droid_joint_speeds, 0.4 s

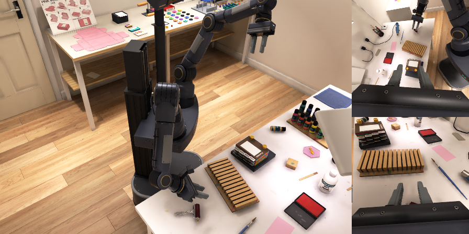R joints 67 20 -16 99 55 73 32, 288 -544 851, 71 33 -62, 51 -85 13, 33. L joints -31 29 6 40 17 100 93, 430 -46 1265, -5 -67 -74, -80 47 -37, 36. Torso joints 410. Base. Camera 323 -1236 1826, -16 75 -64, 98 22 0

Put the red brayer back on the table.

[0.23, 0.13, -0.20, -0.29, 0.01, 0.19, 0.36, 0.70, 0.00, 0.00, 0.00, 0.00, 0.00, 0.00, 0.00, 0.67, 0.000, 0.000, 0.000, 0.000]
